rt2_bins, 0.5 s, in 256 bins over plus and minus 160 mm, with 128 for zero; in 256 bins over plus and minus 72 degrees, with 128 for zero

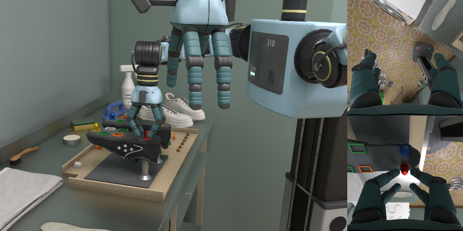R 422 -88 1082, 4 8 -100, -90 44 0, 19, tips 18 -18 131, 19 18 131, -19 18 131, -19 -17 131. L 430 389 1311, 0 0 -100, 0 -100 0, 112, tips 19 66 131, 19 -66 131, -19 -66 131, -19 66 131. Base. Camera 574 853 1413, -23 -93 -28, -97 23 3

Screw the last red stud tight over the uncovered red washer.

0 115 126 128 128 128 224 211 128 128 128 128 128 128 128 128 128 128 128 128 128 128 128 128 128 128 0 128 128 128 128 128 128 128 128 128 128 128 128 128 128 128
